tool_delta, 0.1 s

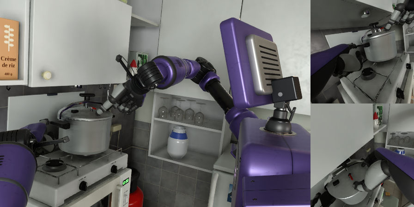R -217 241 1241, -69 72 11, 14 -1 99, 59, tips 30 24 218, 29 143 220, 11 76 130, -17 71 116, -37 68 104. L -388 419 1029, 13 79 60, 46 49 -74, 0, tips 56 -145 148, 46 -247 174, 10 -71 111, -17 -66 103, -38 -66 96. Camera 478, 1 15 99, 100 -10 0

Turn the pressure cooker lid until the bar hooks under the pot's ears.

R488486518492489515494t496504500i497493500m500500497r500500497l500501498 L499498501500500500500t500500500i500499499m500500500r500500500l500500500
